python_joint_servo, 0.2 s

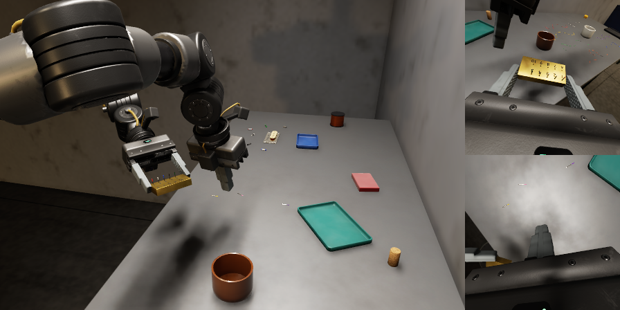R joints 114 37 -117 95 -62 9 -64, 618 -278 91, 26 11 -96, 53 -85 4, 0. L joints 98 2 -124 96 14 -8 -82, 507 -211 97, 13 -93 -34, -99 -13 0, 80. Torso joints 654. Camera 334 -880 472, 40 81 -42, 89 -45 -1
right.servo_j([1.990, 0.640, -2.046, 1.653, -1.081, 0.151, -1.109])
right.gripper.move(0.000)
left.servo_j([1.714, 0.035, -2.171, 1.669, 0.236, -0.138, -1.423])
left.gripper.move(0.080)
torso.move(0.654)

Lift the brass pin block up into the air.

right.servo_j([1.955, 0.534, -2.038, 1.607, -1.149, -0.014, -0.773])
left.servo_j([1.715, 0.059, -2.176, 1.689, 0.246, -0.135, -1.436])
left.gripper.move(0.070)
